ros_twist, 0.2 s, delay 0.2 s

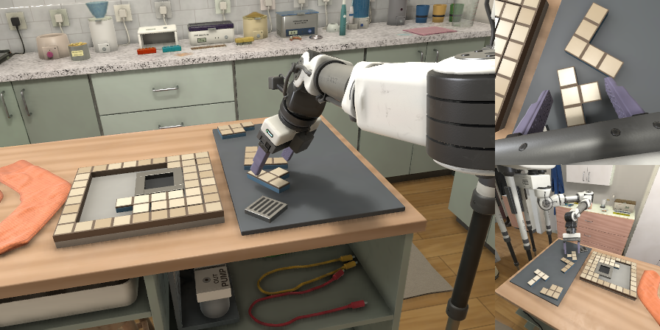R 582 -211 54, 26 -43 -87, -86 -51 0, 76. Base. Camera 750 516 426, -14 -88 -45, -98 18 -5

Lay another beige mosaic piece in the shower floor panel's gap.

twist: {linear: {x: -0.001, y: 0.001, z: -0.015}, angular: {x: 0.00, y: 0.00, z: 0.00}}
gripper: {position: 0.076}
cmd_vel: {linear: {x: 0.000, y: 0.000}, angular: {z: 0.00}}
